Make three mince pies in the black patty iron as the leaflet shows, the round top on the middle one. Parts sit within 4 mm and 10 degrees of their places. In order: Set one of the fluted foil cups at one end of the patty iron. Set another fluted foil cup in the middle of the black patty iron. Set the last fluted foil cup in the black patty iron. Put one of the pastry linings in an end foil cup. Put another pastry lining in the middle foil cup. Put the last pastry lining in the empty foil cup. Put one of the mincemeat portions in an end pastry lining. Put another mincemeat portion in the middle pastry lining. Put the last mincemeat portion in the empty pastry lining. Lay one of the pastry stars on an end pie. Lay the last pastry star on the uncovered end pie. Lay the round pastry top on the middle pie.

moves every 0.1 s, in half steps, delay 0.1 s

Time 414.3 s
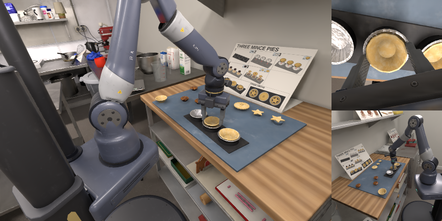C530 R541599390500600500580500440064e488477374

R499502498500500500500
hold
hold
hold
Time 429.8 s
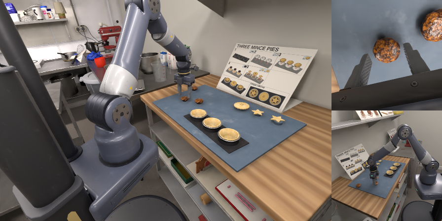C530 R520601462500600500573500432057e483488409

R499512498
hold
hold
R501498497500500500497
R501498497500500500496
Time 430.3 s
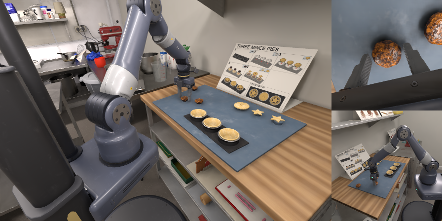C530 R520604462500600500573500432057e484490411

hold
R500500500500500500497
hold
R499498498500500500497
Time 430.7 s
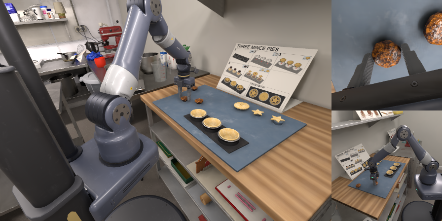C530 R521604463500600500573500432050e484490411

hold
hold
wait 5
R498498496
hold
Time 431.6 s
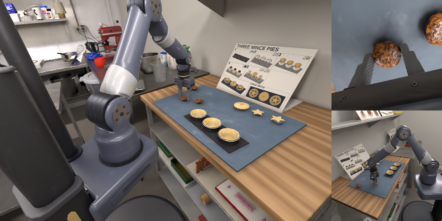C530 R520604462500600500573500432047e484490411

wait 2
R502496499
R502492499
R499488498
R499482498
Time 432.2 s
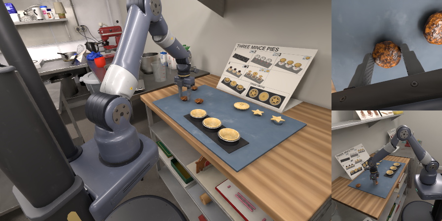C530 R521603462500600500573500432047e484490410

R499468498
R501454493
R505446472
R511448447
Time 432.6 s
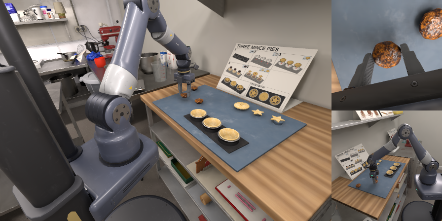C530 R521595461500600500573500432047e481485405

R517466422
R521488407
R522498400
R522498400
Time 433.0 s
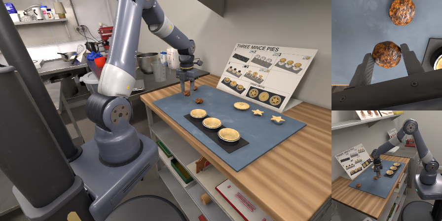C530 R524590444500600500573500432047e480479394

R522498400500500500500
R521500402
R518500410
R516498420
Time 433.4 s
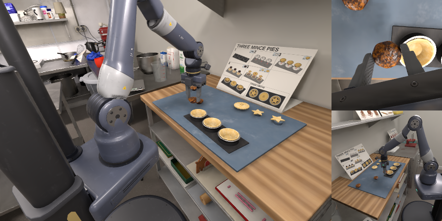C530 R528590425500600501573501432047e479476385

R513498441
R509500461
R505500482
hold
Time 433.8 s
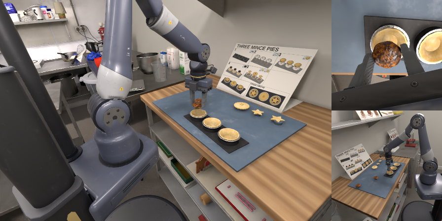C530 R531590412500600500573500432047e478474379

hold
hold
R499498498
hold
R499504498
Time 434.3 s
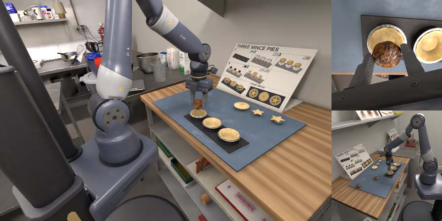C530 R531590412500600500573500432047e478474379

R499516498
R499526498
R499534498
R502532499
